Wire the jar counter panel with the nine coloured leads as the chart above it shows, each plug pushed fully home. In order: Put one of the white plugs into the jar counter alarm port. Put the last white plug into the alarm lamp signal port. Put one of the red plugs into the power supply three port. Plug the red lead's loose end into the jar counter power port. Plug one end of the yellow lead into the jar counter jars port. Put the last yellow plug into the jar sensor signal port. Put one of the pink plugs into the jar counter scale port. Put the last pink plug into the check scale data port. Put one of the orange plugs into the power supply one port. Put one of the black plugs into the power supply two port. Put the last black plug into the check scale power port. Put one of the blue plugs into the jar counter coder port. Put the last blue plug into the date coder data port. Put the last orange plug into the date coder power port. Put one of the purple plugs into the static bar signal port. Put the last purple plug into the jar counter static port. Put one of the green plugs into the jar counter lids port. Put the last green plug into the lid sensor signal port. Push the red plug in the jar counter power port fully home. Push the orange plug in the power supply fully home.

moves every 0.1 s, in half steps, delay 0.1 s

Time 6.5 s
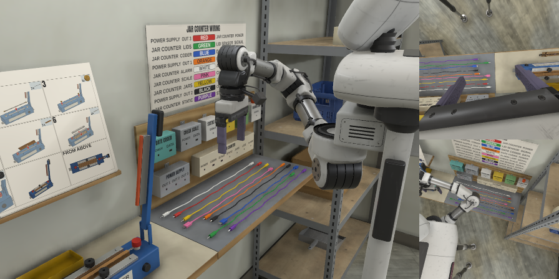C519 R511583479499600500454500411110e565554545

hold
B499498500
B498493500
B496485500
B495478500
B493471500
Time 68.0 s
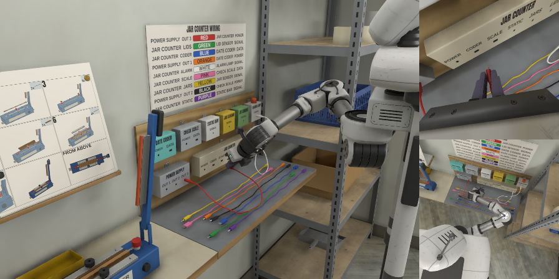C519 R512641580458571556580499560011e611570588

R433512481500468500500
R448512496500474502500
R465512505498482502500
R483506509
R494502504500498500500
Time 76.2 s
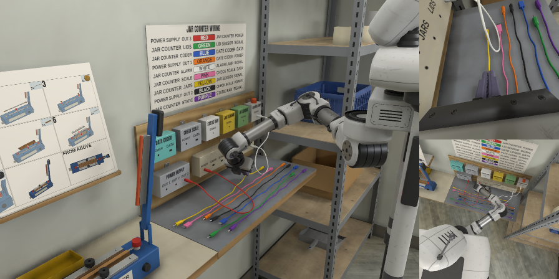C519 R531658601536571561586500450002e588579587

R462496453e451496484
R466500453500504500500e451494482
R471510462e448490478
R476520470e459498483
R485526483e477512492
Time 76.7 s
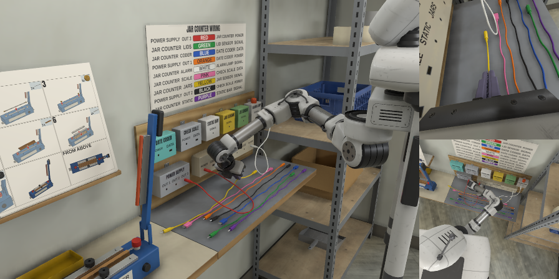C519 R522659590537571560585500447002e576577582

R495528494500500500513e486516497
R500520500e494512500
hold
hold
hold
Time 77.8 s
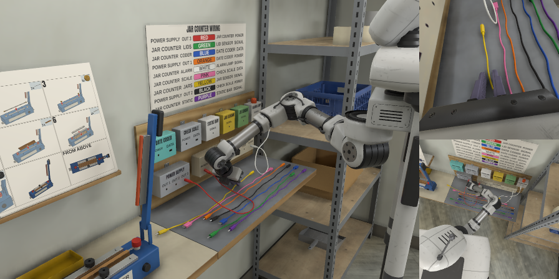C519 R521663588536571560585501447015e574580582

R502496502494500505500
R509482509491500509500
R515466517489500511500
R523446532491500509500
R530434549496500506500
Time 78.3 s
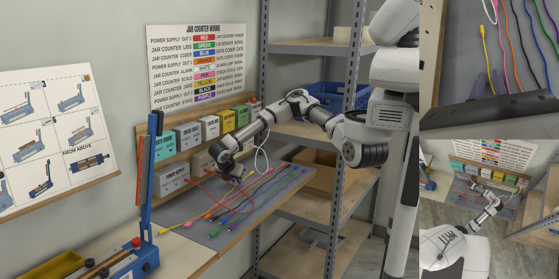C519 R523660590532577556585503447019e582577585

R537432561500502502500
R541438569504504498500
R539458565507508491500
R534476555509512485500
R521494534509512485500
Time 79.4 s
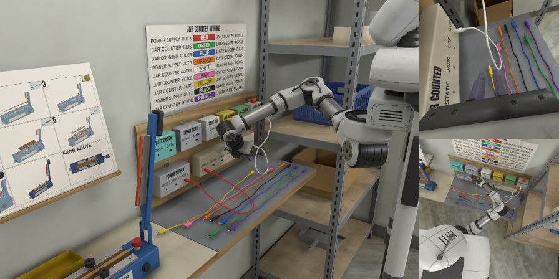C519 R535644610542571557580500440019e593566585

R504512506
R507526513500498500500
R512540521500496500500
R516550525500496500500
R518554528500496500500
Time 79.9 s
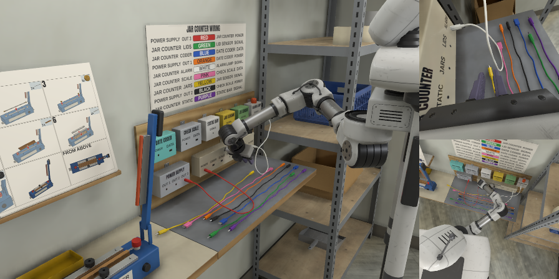C519 R538651614541571558581500442019e594570586

R516552525500496500500
R512546521500496500500
R509538515
R505528508
R504520504
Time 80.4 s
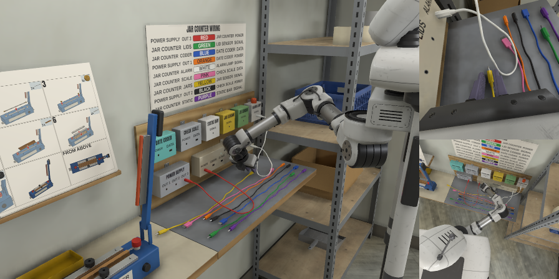C519 R540662618540571558583500444019e596575588

R502512502
hold
hold
R498500500500500500481
hold
hold
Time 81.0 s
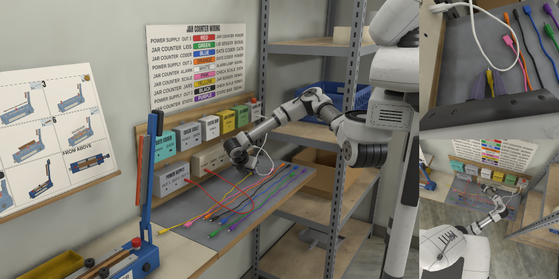C519 R541664619540571559583500444019e595577588

hold
hold
hold
hold
hold
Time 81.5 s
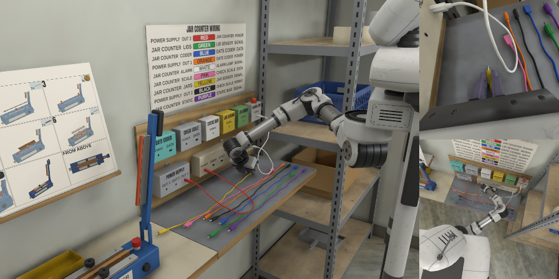C519 R541664619540571559583500444011e595577588

hold
hold
hold
R496492498500492500500
R493484493502484498500
R487476493502474498500
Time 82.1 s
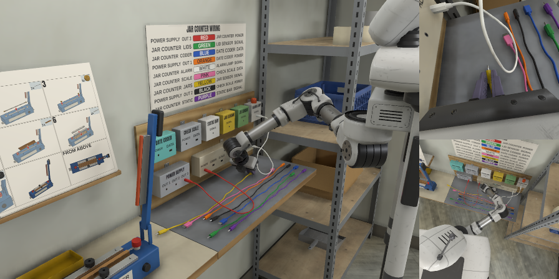C519 R540663618539571559584500445011e596576588

R483474493500468498500
R482472495498462498500e528474498
R484470495498460498500e544490504
R484470497498460498500e546488502
R486470497498460496500e550494502
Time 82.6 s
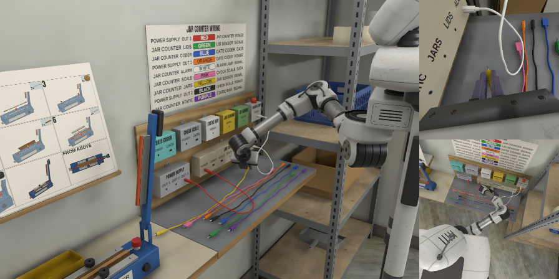C519 R536657617522570568596498471011e601571588

R488470497498460496500e554496502
R492472499496460496500e554488498
R494474504496458496500e555484494
R496476506498458494500e562500497
R497478510498460494500e562504497
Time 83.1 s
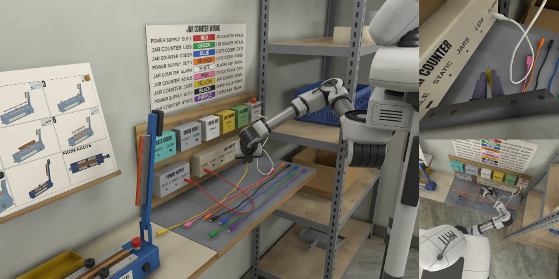C519 R534649617497571570599493511011e618568587

R499482512498460494500e559496493
R501484516500460496500e565508493
R501488516500458496500e567518493
R501494518500460496500e559510491
R501496518500460496500e547494486
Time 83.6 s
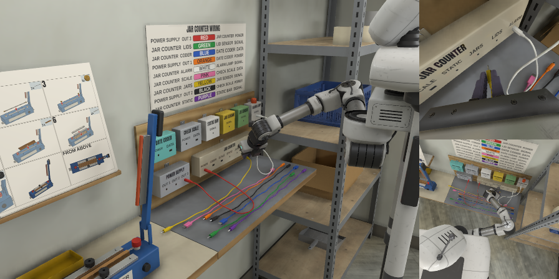C519 R533644620477572565589488545011e633570585

R499498516502460498500e543488483
R497498514502458498500
R495500512502460500500
R495500510502464500500
R498502506502474502500
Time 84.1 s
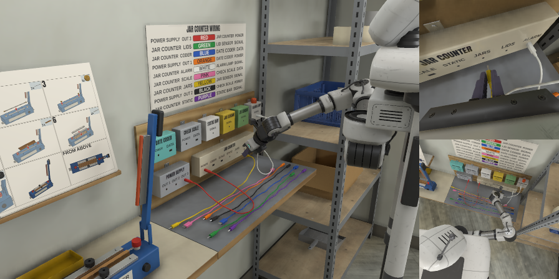C519 R533644623459572556570486570011e641568582

R498500502500482502500e522510496
hold
R500500500500496502500
hold
hold
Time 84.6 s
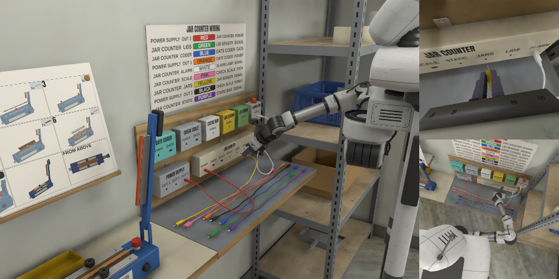C519 R532644624450571550559486580011e645570581

R490500505
R479500510500498500500
R477500512
R483500511
R487500509
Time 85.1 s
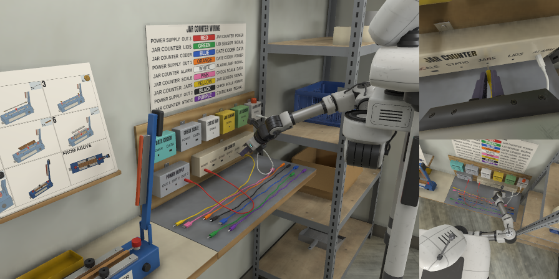C519 R529644626449571549558486580011e642570582

R485500511
R483502511
R485502511
R485500511
R483500511
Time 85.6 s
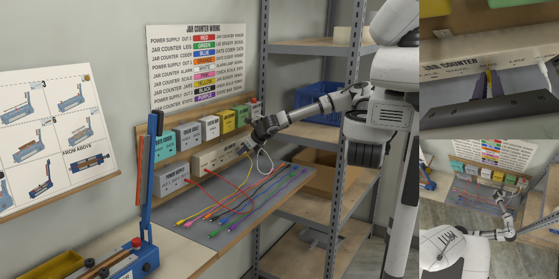C519 R527644628450571549558486580011e639570584

R483500511
R490500505
R494500502
R498500500
hold
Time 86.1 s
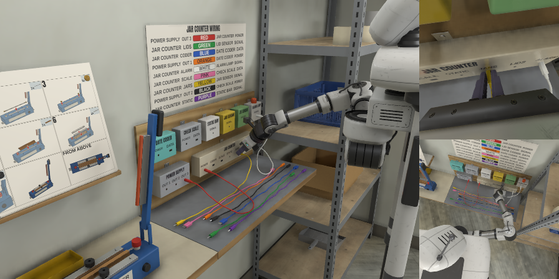C519 R526644628450572549558486580011e639571584

R498500498
hold
hold
R498500500500498502510
Re502496498
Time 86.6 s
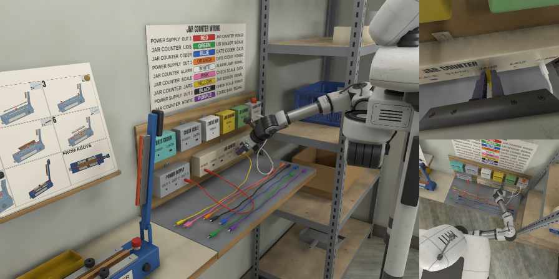C519 R526644628450571549558486580011e639571584

hold
hold
hold
hold
R507496491500502500500
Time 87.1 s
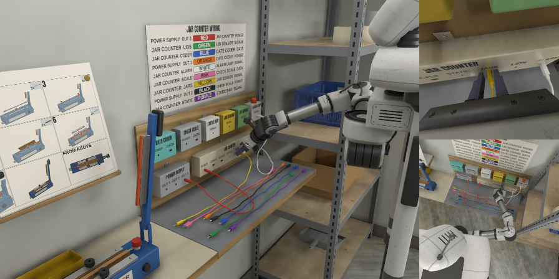C519 R526644628449571549558486580021e639571584

R518490475500506498500
R532478456500512498500
R541468437498516498500e537488483
R546458423498514498500e544494479
R549452416496512496500e550500478
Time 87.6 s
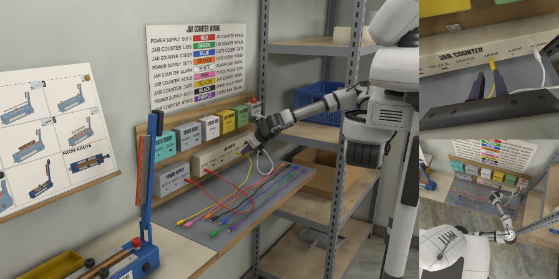C519 R534638616454572553565486575021e646568580

R547446414e550496474
R543438413496500496500e550498472
R535430415496492496500e544498471
R525424416494484496500
R515422415494474496500
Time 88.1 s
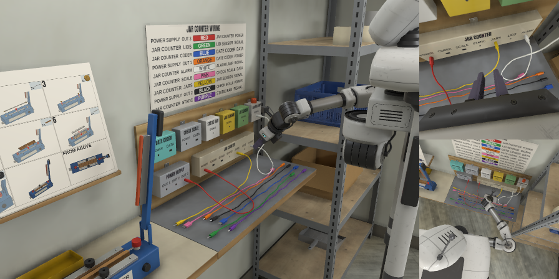C519 R543624596456574551564486575021e657568574

R505422414494466496500
R497426411496462498500
R489434413496460498500
R481446414496458500500
R475458418496458502500
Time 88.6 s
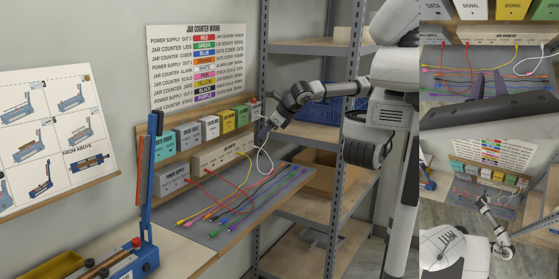C519 R542604572445577532536487593021e664563567

R470470421496458504500
R464480425496458504500
R461490431496460504500
R459498436496460506500
R457506442494460505500
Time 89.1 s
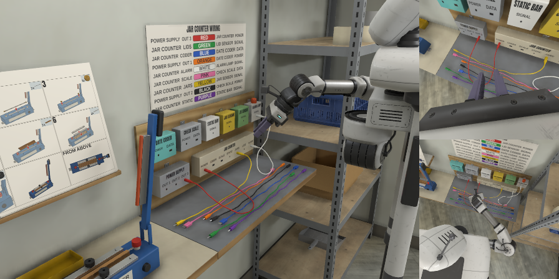C519 R535600555436576511505490599021e659567572

R454512448494460505500
R452522452494460504500
R447532458494460504500
R437542459494462504500
R429554460494462504500
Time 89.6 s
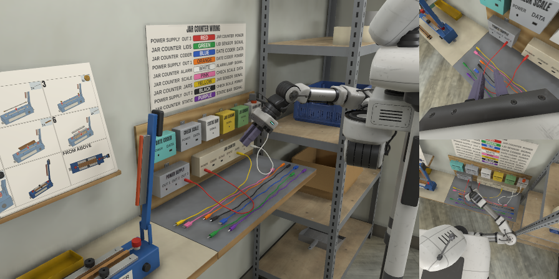C519 R520606542435573481467496594021e641579585

R423564462496464504500
R421570465496468504500
R418572467496474502500
R420574469498478500500
R420576469498480500500
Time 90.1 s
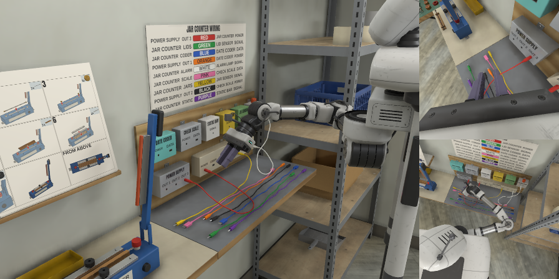C519 R500624533442572461443498582021e616593591

R422578470498480500500
R424580470498482500500
R428580470498486502500
R434580471500488502500
R444580471500490500500
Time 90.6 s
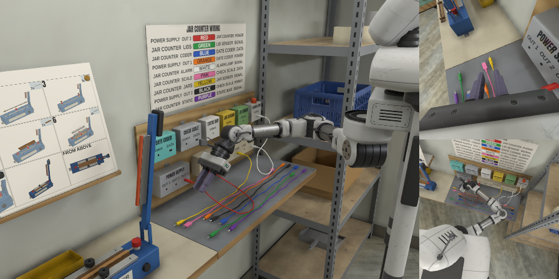C519 R482643526448571452432500573021e598603590

R456568474500494500500
R472552480500496500500
R485530487
R492514495
hold
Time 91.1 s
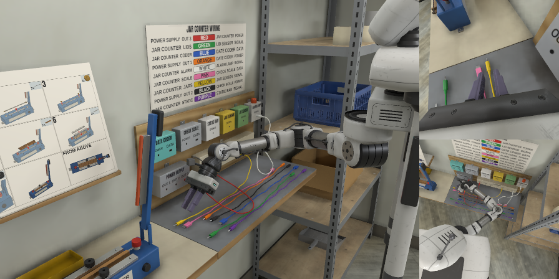C519 R474656520451571449428500569021e586612586

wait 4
R500498500
hold
hold
hold
R489508487500498500500
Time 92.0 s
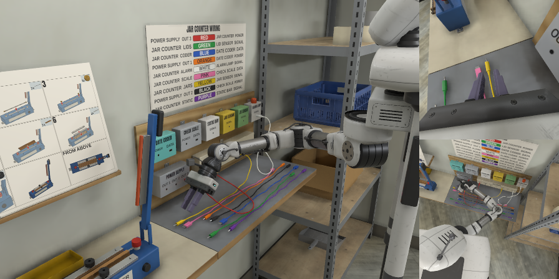C519 R474656520451571449428500569021e586612586

R478516472
R473526466500498500500
R476530470500498500500
R484528481
R493524489
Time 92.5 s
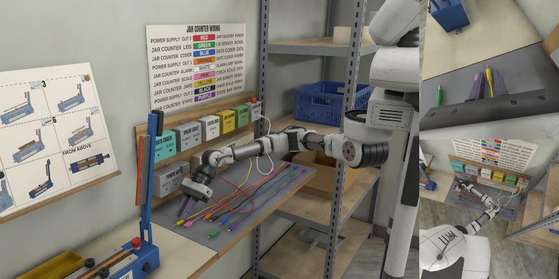C519 R469662514452571448427500568021e579614583

R498514498
R500506500
hold
R500500500500500500479
hold
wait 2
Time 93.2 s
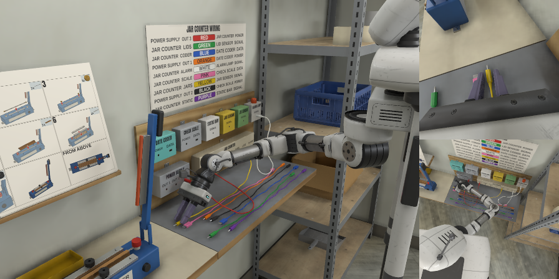C519 R468664513452571448427500568014e578615582

hold
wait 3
R507482507500504500500
R517462511500508498500
R535440515500514496500
R551430510500518496500
